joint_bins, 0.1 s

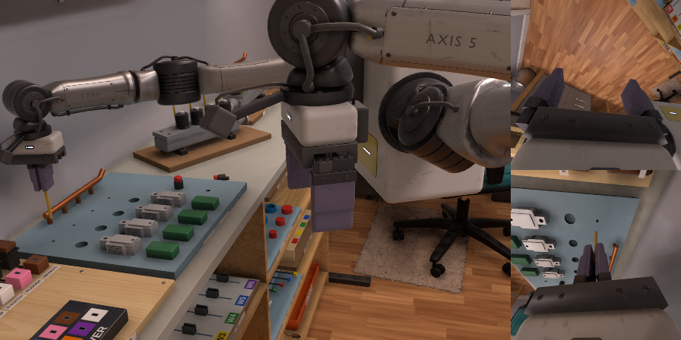R joints 87 15 -80 48 -98 94 -46, 701 -157 1055, 0 0 -100, 98 -21 0, 5. L joints 31 114 -9 127 121 -95 30, 283 440 1239, 0 0 -100, 0 -100 0, 94. Torso joints 526. Base. Camera 417 943 1476, -13 -92 -37, -99 16 -5

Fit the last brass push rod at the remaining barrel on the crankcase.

128 142 130 156 131 133 142 0 128 128 128 128 128 128 128 255 128 128 128 128
